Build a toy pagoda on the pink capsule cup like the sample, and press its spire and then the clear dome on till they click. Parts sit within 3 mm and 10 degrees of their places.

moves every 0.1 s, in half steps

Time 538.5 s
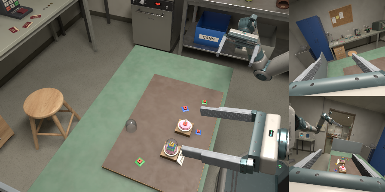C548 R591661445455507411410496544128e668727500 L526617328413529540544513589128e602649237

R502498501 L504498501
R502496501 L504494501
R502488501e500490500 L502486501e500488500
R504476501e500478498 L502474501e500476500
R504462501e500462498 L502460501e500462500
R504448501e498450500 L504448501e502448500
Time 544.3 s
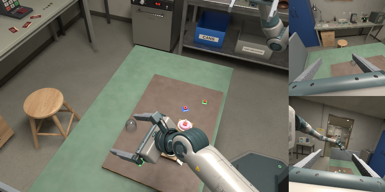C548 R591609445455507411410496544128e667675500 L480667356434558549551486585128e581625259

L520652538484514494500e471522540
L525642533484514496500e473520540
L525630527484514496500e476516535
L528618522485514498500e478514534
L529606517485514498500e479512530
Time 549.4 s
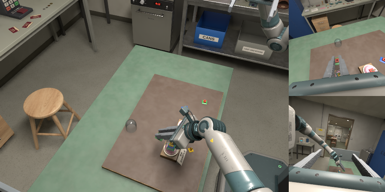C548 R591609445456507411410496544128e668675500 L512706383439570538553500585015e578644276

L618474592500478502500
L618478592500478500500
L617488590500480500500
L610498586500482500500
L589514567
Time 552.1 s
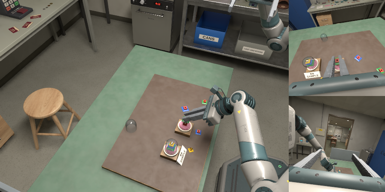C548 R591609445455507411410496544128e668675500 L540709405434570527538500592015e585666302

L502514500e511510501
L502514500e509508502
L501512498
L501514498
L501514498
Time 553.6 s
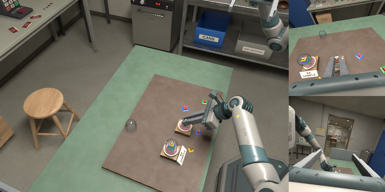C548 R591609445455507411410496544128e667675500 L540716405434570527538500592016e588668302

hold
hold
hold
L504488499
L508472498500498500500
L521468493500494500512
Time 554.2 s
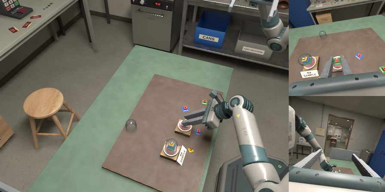C548 R591609445455507411410496544128e667675500 L540716405434570527538500592028e588668302

L546478485500488498500
L569506479499482494500
L586538474498476492500
L581558476498476492500
L559564481497482495500
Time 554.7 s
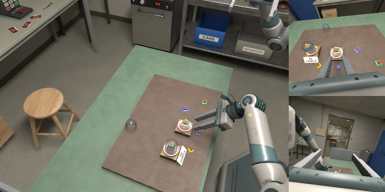C548 R591609445456507411410496544128e667675500 L553719401434573518526500597040e595674303

L532552488
L515532494
L505516497500498500500
hold
hold
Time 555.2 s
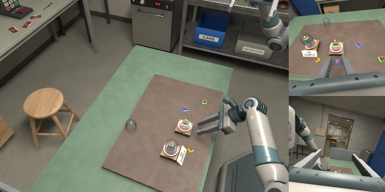C548 R591609445455507411410496544128e667675500 L556725400434574515523500597040e599676305

hold
hold
L500506500500500500486
L500516500
L500522500
L500520500
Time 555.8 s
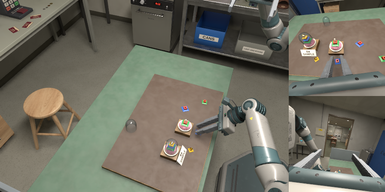C548 R591609445455507411410496544128e667675500 L556727400434574515523500597026e600677305

L500514500
hold
hold
L501498498500500500483
hold
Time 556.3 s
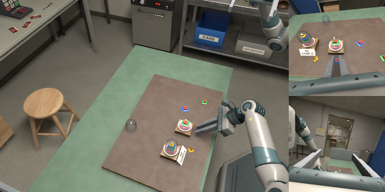C548 R591609445455507411410496544128e667675500 L555729400434574515523500597012e600677305

hold
hold
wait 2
L500482500
L500460500500502500500
L494430501500506500500
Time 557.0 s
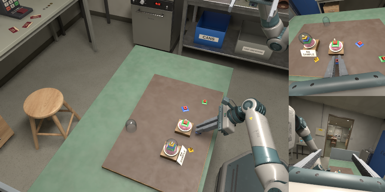C548 R591609445455507411410496544128e667675500 L555726400434574515523500597012e599676305

L486408503500512500500
L471398507500516500500
L454402514500520500500
L435424520500520500500
L425448523500518500500
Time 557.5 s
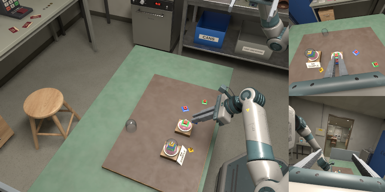C548 R591609445455507411410496544128e667675500 L549709402436574522533500594012e589670303

L433476519
L451496512
L473504507
hold
hold
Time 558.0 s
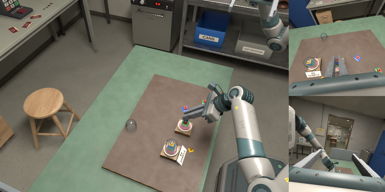C548 R591609445455507411410496544128e667675500 L539707405438574525538500593012e583666304

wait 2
L502500500
L504504499
L504508499
L504512499
L504512499
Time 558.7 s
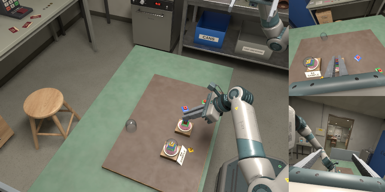C548 R591609445455507411410496544128e668675500 L539708405437574525537500593012e584666304

L501512498
L501512498
L501512498
L501514498
L502514500
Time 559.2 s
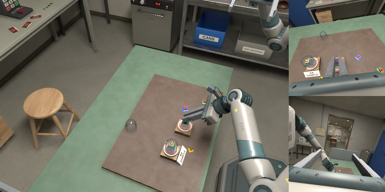C548 R591609445455507411410496544128e667675500 L539711405437574525537500593012e585667303

L502514500
L502512500
L502510500
hold
hold
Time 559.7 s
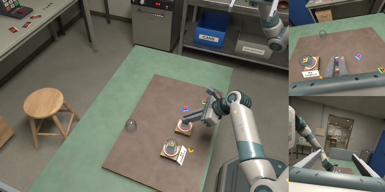C548 R591609445455507411410496544128e667675500 L539714405437574525538500593012e586667303

hold
L501500498500502500513
hold
hold
hold
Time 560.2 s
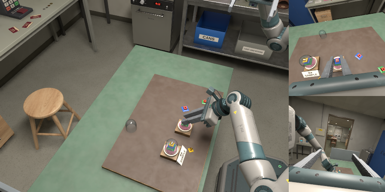C548 R591609445455507411410496544128e667675500 L539714405438574526538500592025e585667303

L502494500
L503480495500496500500
L503466487500492500511
L506462466500482502500
L511466444500472502500
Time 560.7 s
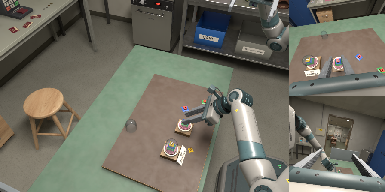C548 R591609445455507411410496544128e667675500 L540710403437574523535500594036e585667303

L514480424501462504500
L514490416501458504500
L514502416501454504500e544526493
L513510419499454504500e543528500
L514522424499452504500
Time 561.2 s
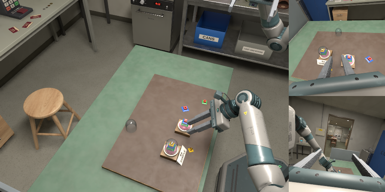C548 R591609445455507411410496544128e668675500 L542709388431573506509500600036e592670300

L513536429499454504500
L512554439499454504500
L509566452499456504500
L507568469499466502500
L506558482500478502500
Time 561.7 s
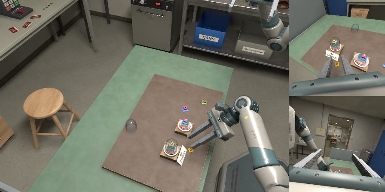C548 R591609445455507411410496544128e667675500 L544719377431571485479500598036e600676303

L504540491500488500500
hold
hold
hold
hold
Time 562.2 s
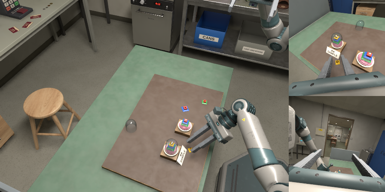C548 R591609445455507411410496544128e667675500 L544724376432571481474500596036e602678305

L501510498500500500489
L501520496
L501526496
L501526498
L501518498
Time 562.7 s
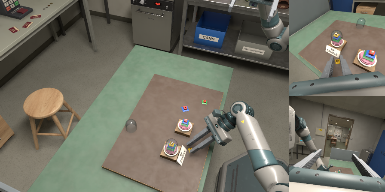C548 R591609445455507411410496544128e667675500 L544728376432571481474500596025e603678305

hold
hold
L502500500500502500482
hold
hold
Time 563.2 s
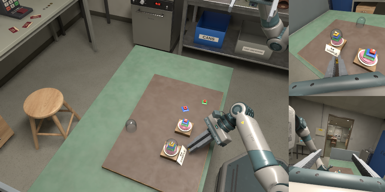C548 R591609445455507411410496544128e667675500 L544729376432571482474500597011e604678305

hold
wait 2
L500480500500502500500
L501460504500506500500
L498440515500518500500
L497432528500530500500
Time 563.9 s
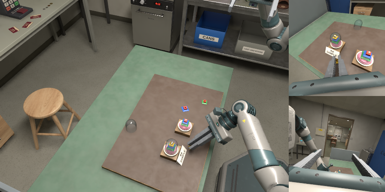C548 R591609445455507411410496544128e667675500 L544724377431571484477500597011e602677304

L494432543500540500500
L492438551500544500500
L492448560502546500500
L491456564502546500500
L490460568502548500500
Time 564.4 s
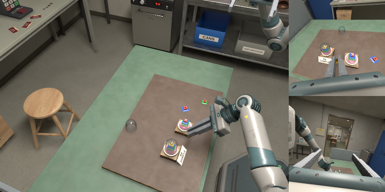C548 R591609445455507411410496544128e667675500 L542712388430571506509500600011e594672300

L491464572500548500500
L490466575500546500500
L492470574500542500500
L493482564502530500500
L496492549502520500500
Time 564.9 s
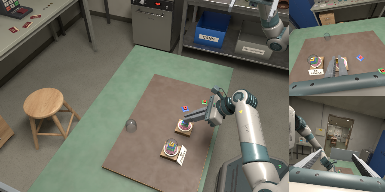C548 R591609445455507411410496544128e667675500 L540707401434571524534501594011e586666300

L499500529
hold
L501500504
hold
hold
L500502500
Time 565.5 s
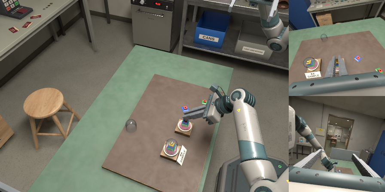C548 R591609445455507411410496544128e668675500 L540707405435571527538500592011e584666302

L500504502
L502508501
L502512500
L502514500
L502514500
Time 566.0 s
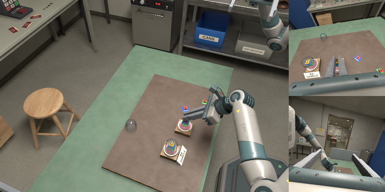C548 R591609445455507411410496544128e668675500 L539710405435571527538500592011e585666302

L502510500
L501506498
hold
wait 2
L502506500
L502510500
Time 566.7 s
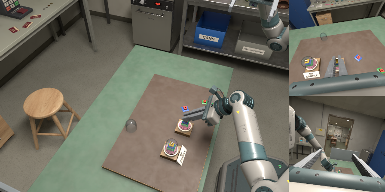C548 R591609445455507411410496544128e667675500 L539710405435571527538500592011e585667302

L503514497
L503520497
L503524497
L503526497
hold
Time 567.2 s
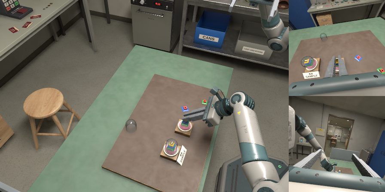C548 R592609445455507411410496544128e667675500 L540711405434570528538500592011e586667302

hold
L503526497
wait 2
L501514498
L500502498
L498500499
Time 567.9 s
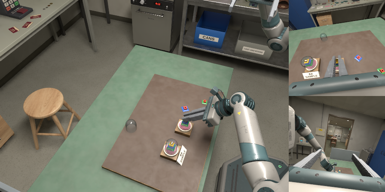C548 R592609445455507411410496544128e667675500 L540711405433569528538500592011e586667302

L500500498497500497513
hold
hold
L501496498
L500494498
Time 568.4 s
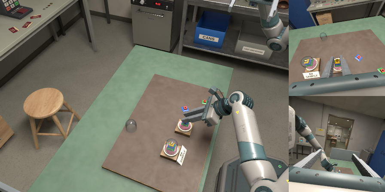C548 R591609445455507411410496544128e667675500 L539711405435571527538500592024e585667302

L493480498
L481466499500500500540
L447462501500498502540
L410468502500498502540
L377478502500496502517
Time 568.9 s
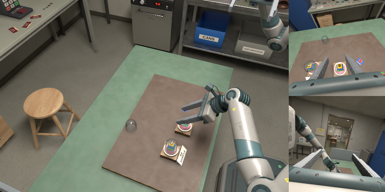C548 R591609445455507411410496544128e667675500 L533706405434571526538501593073e581664303

L358488502502496501500
L350496500503496503500
L348500501503496503500e458470529
L348502501501496504500
L348506501501496504500
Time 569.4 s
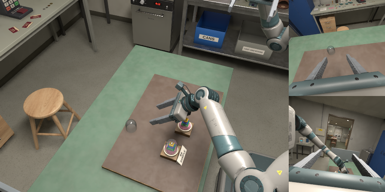C548 R591609445455507411410496544128e667675500 L507706406433569525535500594080e572657307

L352516502501496504500
L360526502
L391538500503498503500
L428542501
L465534499
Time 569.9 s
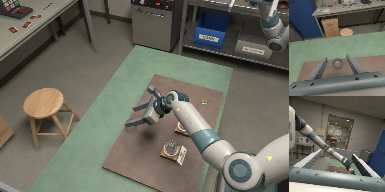C548 R591609445455507411410496544128e667675500 L478711407431568524533500594080e566653316

L487520499
hold
hold
hold
hold
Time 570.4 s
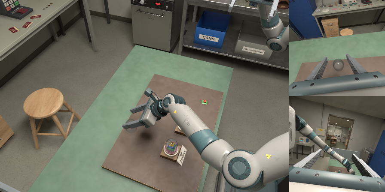C548 R591609445455507411410496544128e668675500 L476714407431568525533500594080e566653318

L504512499500500500486
L508526500
L508548500
L508560500
L506558499
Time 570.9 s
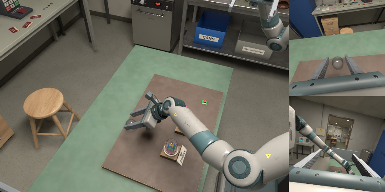C548 R591609445455507411410496544128e668675500 L477720407431568524533500594066e568656319

L504546499
L501528498
hold
hold
hold
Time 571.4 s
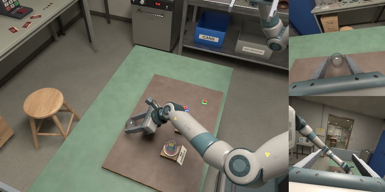C548 R591609445455507411410496544128e667675500 L477726407431568525533500594066e570658321

hold
L502498500500500500478
hold
hold
hold
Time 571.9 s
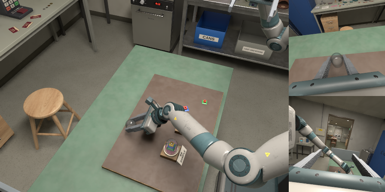C548 R591609445455507411410496544128e668675500 L477727407431568525533500594049e570658321

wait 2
L508474498
L516448500500502500500
L545422499500506500500
L578410497500510500500
L611414497500512500500e515496426
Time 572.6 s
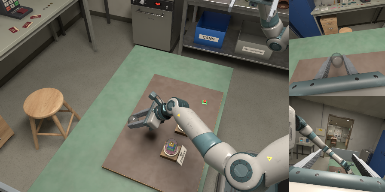C548 R591609445456507411410496544128e668675500 L482717407431568526535500594049e569656315

L631422496500514500500e523500426
L644434497500516500500e528504431
L647438496500518500500e527502436
L652444497500518500500
L654448497500518500500
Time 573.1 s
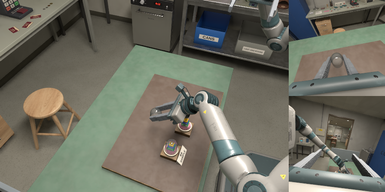C548 R591609445456507411410496544128e668675500 L509704406434567533545500589049e574656301

L654458497500518500500
L649472496500516500500
L631504498500514498500
L605536499500512498500
L565558498
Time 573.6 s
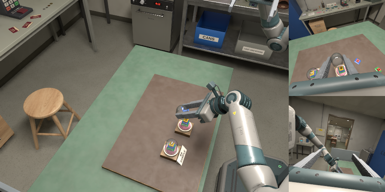C548 R591609445456507411410496544128e668675500 L536700406438568540554500584049e580659294

L537566499500506500500
L514548499
hold
hold
hold
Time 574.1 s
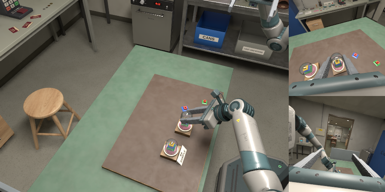C548 R591609445455507411410496544128e667675500 L540709406439568541556500583050e584662293

hold
hold
L501502498500500500504
L501504498
L501508498
L502510500
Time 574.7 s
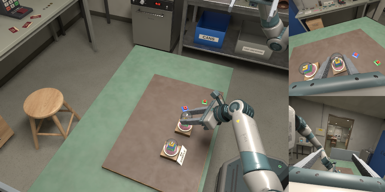C548 R591609445455507411410496544128e668675500 L540710405439568541556500583052e585662293

L502512500
L502512500
L502514500
L501514498
L501514498
